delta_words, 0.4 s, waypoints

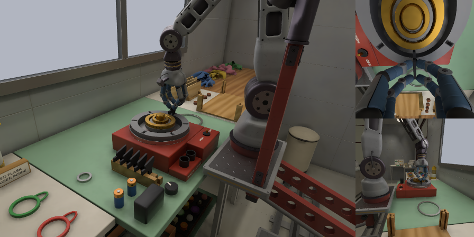R 9 341 849, 9 99 14, -85 1 52, 5, tips 18 -11 146, 18 10 146, -18 11 146, -18 -10 146. Base. Camera 486, 3 43 90, 100 -6 0

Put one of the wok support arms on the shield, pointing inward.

R up 21 near 4 close 1t500500500i500499500m500499500r500500499 B500500500
